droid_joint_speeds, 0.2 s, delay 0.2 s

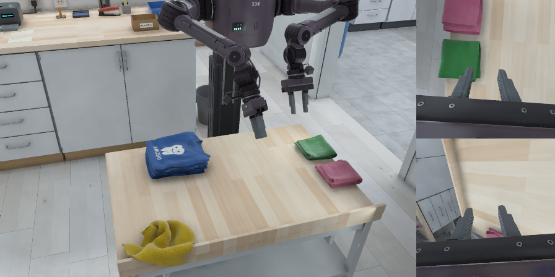R joints 104 31 -118 83 -43 -13 50, 699 -141 982, 62 9 -78, -79 0 -62, 40. L joints 100 24 -104 97 -71 -18 -19, 577 67 981, 47 0 -88, 0 -100 0, 40. Torso joints 743. Base. Camera 1702 -620 1713, -79 23 -56, 27 96 2

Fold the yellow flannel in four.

[0.00, 0.00, 0.00, 0.00, -0.01, 0.00, 0.01, 0.63, 0.00, 0.01, 0.00, 0.01, 0.00, 0.00, 0.00, 0.64, 0.000, 0.042, -0.146, 0.00]
